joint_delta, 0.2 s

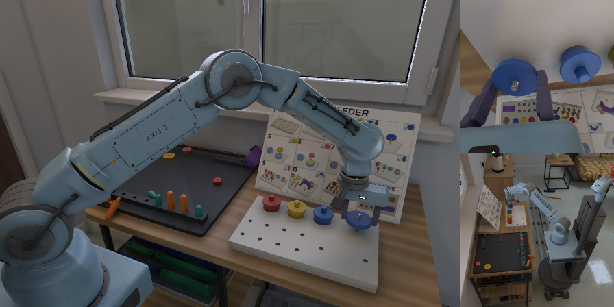R joints 42 56 -11 70 -6 63 -72, 496 -471 68, 0 0 -100, 0 100 0, 57. Torso joints 493. Base. Camera -156 -474 532, 81 39 -44, 42 -91 -3

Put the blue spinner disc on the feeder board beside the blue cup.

R500503501500501496501490 B500500500
